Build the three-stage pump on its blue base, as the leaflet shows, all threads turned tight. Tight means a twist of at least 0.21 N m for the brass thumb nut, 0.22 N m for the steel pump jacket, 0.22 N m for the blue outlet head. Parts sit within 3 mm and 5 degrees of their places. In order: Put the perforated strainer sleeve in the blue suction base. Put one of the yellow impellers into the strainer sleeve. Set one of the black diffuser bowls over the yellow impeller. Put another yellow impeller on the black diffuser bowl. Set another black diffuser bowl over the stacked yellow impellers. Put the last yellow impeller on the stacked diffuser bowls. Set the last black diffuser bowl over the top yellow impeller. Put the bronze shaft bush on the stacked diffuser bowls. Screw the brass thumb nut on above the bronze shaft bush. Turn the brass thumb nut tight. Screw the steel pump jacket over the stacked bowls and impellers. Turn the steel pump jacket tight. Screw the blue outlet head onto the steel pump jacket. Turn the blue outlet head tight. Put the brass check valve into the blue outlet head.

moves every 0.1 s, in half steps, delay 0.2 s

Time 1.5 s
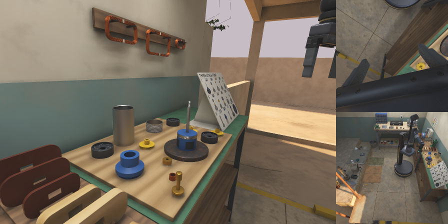C514 R612501373500600500406500466110e589422294

hold
B501498504
B505491513
B509482526
B514473538
B518466549
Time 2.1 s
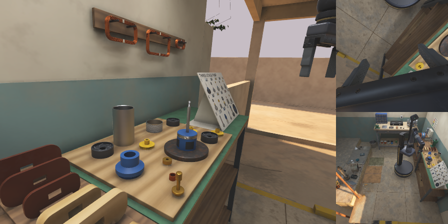C514 R611501375500600501407500463110e590422295

B522461558
R501500502 B526456567
B528452573
B529450575
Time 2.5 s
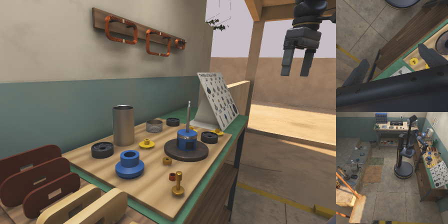C514 R604501391500600500414500449110e595422307

B530449576
B529451574
B527454570
B524458564
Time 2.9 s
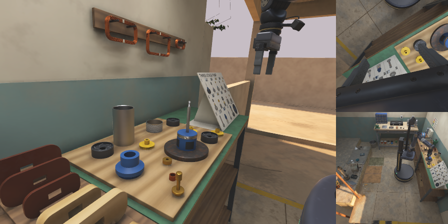C514 R587501414500600500430500429110e600422332

B521463555
B517469545
B512477534
B507486521
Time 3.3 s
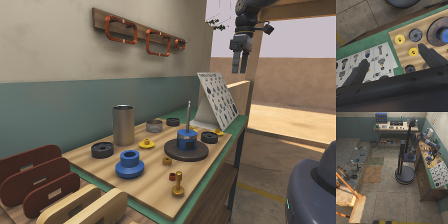C514 R574501425500600500442500419110e600422345

B503494509
hold
hold
hold
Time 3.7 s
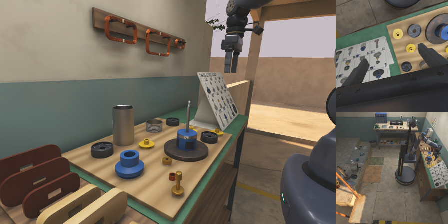C514 R569501428500600500446500416110e599422351

hold
R489498481501498502500
R475496461502496503500
R462494439502494503500
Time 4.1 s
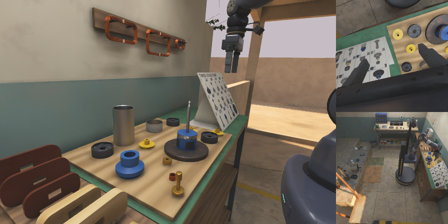C514 R569501428500600500446500416110e599422351

R451492424503492505500
R445490414504490507500
R445492414502490508500
R446492416501490506500
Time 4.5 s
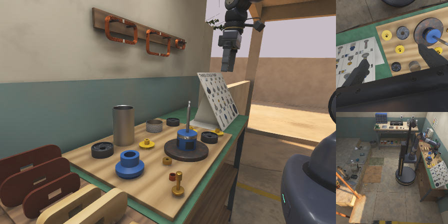C514 R559499414496600503451501413110e601421342

R446492416501490506500
R444492415501490506500
R444492415502490508500
R449492421502490508500
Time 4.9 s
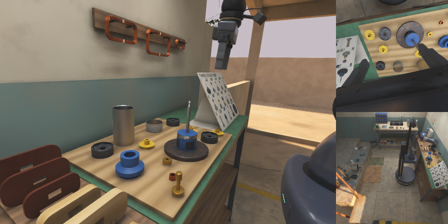C514 R547498395492600504457501410110e607420332

R455492431501492506500
R465494448500494504500
R478496466499496503500
R489498485
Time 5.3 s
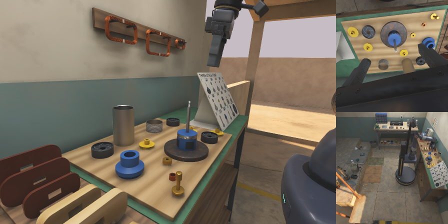C514 R536496379487599506463501407110e612420329

hold
hold
hold
R490508515498490497500
R477520532497480490500
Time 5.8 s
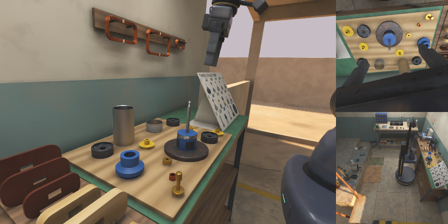C514 R534496376486599506464500407110e613420329

R462538550495468484500
R453550562495460480500
R450558569499458478500
R451562570501456478500
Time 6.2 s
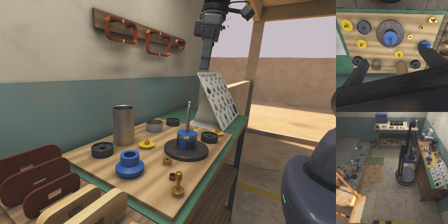C514 R529500382492600502478500402110e602420336

R452562569501456478500
R451564570503458477500
R451564570506458478500
R452564569507458480500
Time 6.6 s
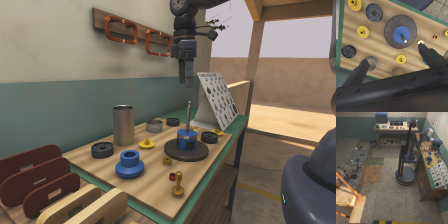C514 R517515399512599501515500401110e573429355

R452564569508460482500
R451564570511460482500
R450566569513460483500
R453568567514460485482
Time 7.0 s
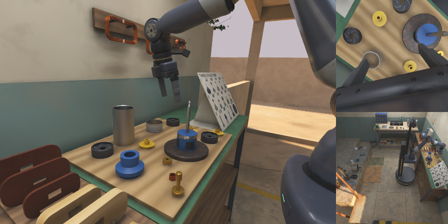C514 R506530415525596511545499411110e555443366

R457566562514464488500
R461560553511470491500
R473550537509478495500
R486534520507488496500
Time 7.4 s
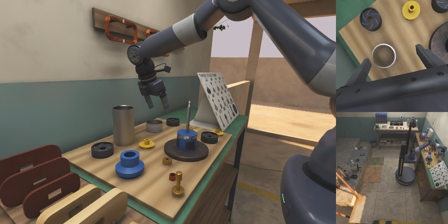C514 R497543427531592526566499425096e545455371

R495516507
R499504503501498502500
hold
hold
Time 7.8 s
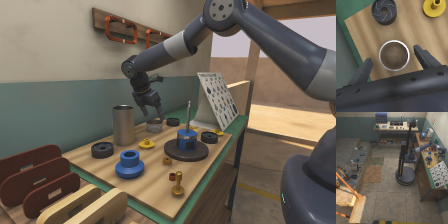C514 R493552433532589533574499432092e540463373

hold
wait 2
R503496498
hold
hold
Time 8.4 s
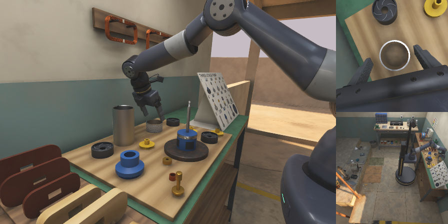C514 R493552433531589533574500433092e541462373

hold
R504516500
R504530500
R504536500
R503530501500500500493
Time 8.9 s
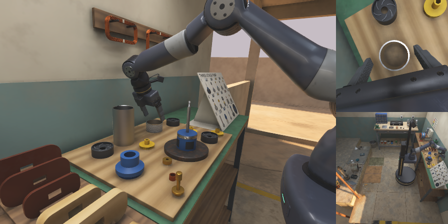C514 R494553433530589533574500433092e540463373

R503520501
R502510499
hold
hold
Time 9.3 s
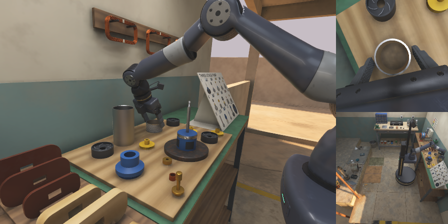C514 R494560433531589533574500432085e539466374

R503498501500500500482
hold
hold
hold
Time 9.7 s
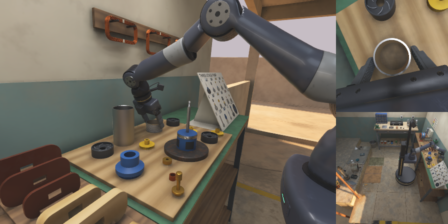C514 R494560433531589533574500433073e539466374

R502494499501500502490
R502474496501500502490
R507450492500500500490
R516426477
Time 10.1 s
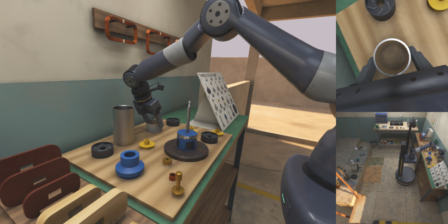C514 R494560433530589533574500433073e539465374

R525410463
R534406450
R540412445
R543416438
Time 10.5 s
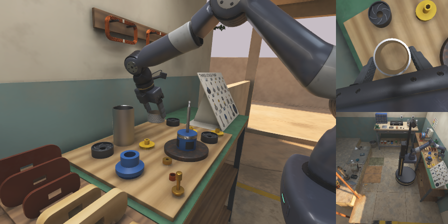C514 R498543427530589534574500433073e547451367

R542422434
R544426433
R548430431
R552434426
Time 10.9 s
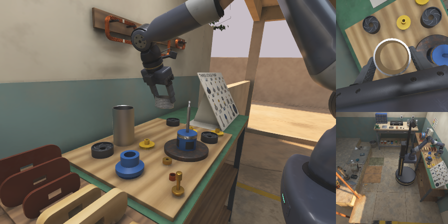C514 R506525413530589534574500433073e559437356

R552442421
R552456421
R550476427
R536510447
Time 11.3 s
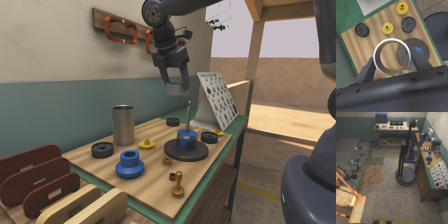C514 R515513399530589534574500433073e570429348

R521540469
R509558488
R502562496
R500562500
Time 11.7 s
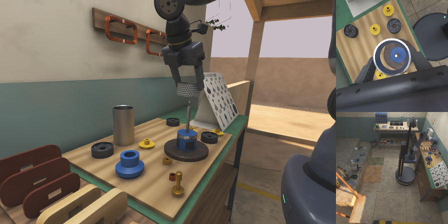C514 R523515387530589533574500433073e577425343

R501562502
R501562502
R503560501
R502550499
